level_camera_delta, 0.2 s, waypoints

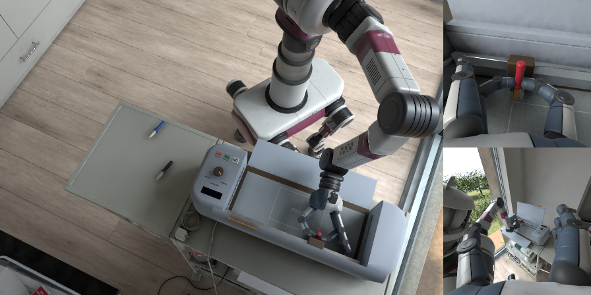R -6 595 910, 35 7 -94, -94 2 -35, 126, tips 0 -75 145, 23 74 147, 0 74 147, -23 74 147. L 240 1119 227, -28 23 -93, -96 0 29, 5, tips 0 15 128, 23 -85 143, 0 -8 129, -23 -84 143. Camera 2092, -3 91 42, 100 3 0

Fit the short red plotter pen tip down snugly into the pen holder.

R500500497500500500500 L501502499501500500495t500488492i500495497m500517490r500495496
